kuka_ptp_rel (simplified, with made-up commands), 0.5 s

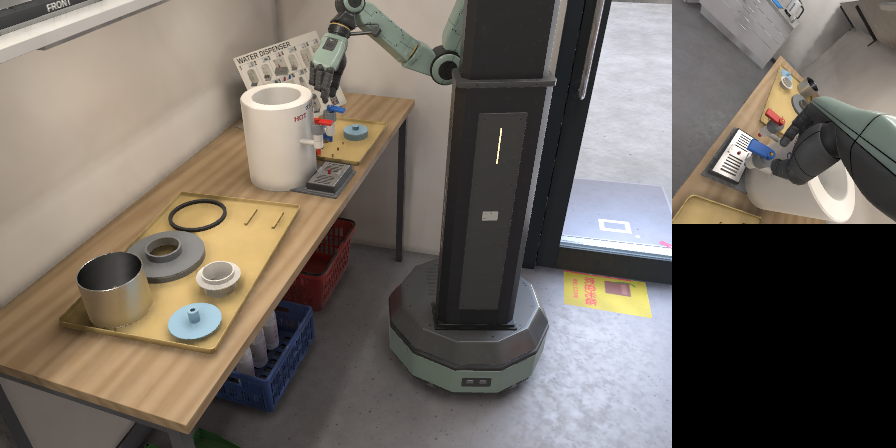R joints -96 14 117 28 -103 -49, -67 477 1065, 6 13 -99, -91 41 0, 13, tips 19 34 148, 21 79 150, 8 52 89, -13 48 79. Torso joints 771. Base. Camera -1681 362 1683, 83 6 -55, 4 -100 -4

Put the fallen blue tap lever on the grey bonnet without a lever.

PTP_REL {A1 2.13, A2 -1.60, A3 1.70, A4 3.30, A5 -5.68, A6 31.57}
GRIP(12.8)
